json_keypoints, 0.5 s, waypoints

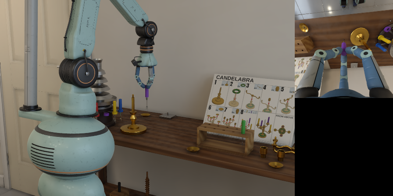R 316 -112 249, 0 -1 -100, 57 82 0, 10, tips 0 -13 146, 11 7 145, -11 6 145. Base. Camera -1218 -1047 626, 83 50 -24, 52 -85 0
{"arm": {"points": [315.7, -111.2, 369.3, 307.3, -124.2, 249.3, 324.3, -99.8, 249.2], "thumb": [0.0, -12.7, 145.6], "index": [11.2, 6.6, 145.3], "middle": [-11.2, 6.4, 145.4]}, "base": [0.0, 0.0, 0.000]}

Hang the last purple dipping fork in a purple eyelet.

{"arm": {"points": [305.1, 79.8, 343.9, 298.8, 71.9, 223.9, 310.2, 88.3, 223.9], "thumb": [0.0, -0.6, 139.1], "index": [-3.8, -2.3, 135.7], "middle": [4.9, -3.4, 135.4]}}
